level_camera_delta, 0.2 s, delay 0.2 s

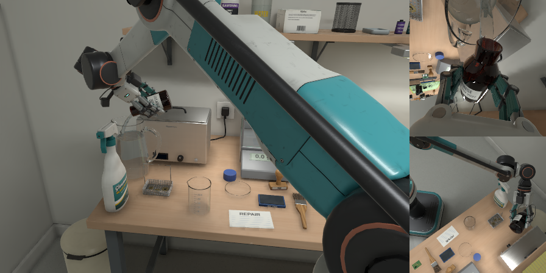R -169 315 963, 56 63 54, -28 -48 83, 69. Camera 583, 1 41 91, 100 -2 0

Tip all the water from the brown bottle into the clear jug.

R487489498504500476485
